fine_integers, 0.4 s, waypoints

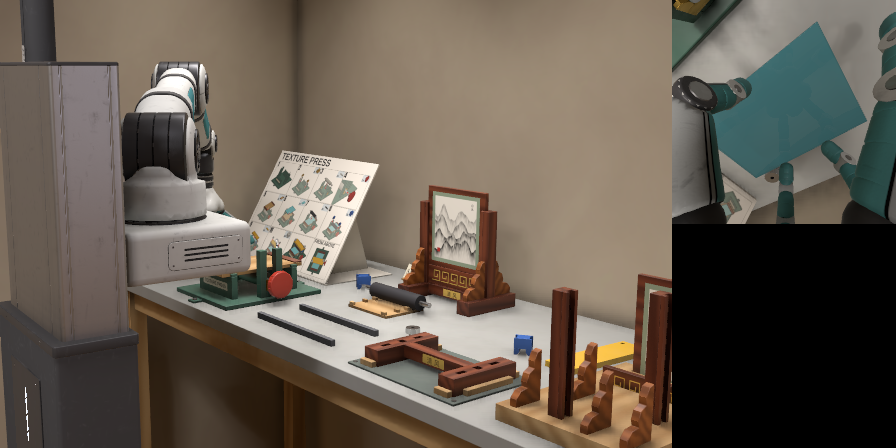R 432 630 58, 0 0 -100, -7 100 0, 97, tips 0 -63 146, 111 -36 130, 29 45 147, -29 45 147, -111 -37 129. Base. Camera -514 -1349 494, 55 82 -17, 83 -56 0
43219,62981,5777,-1024,31381,51,9690,0,-6274,14590,11078,-3607,12978,2947,4453,14735,-2881,4475,14727,-11138,-3656,12935,0,0,0

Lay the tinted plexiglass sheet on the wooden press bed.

43163,56234,19061,-1034,31520,-6,8181,0,-3620,14176,11101,-3621,12931,2308,2829,14419,-2249,2901,14421,-11088,-3643,12954,-2,6,0
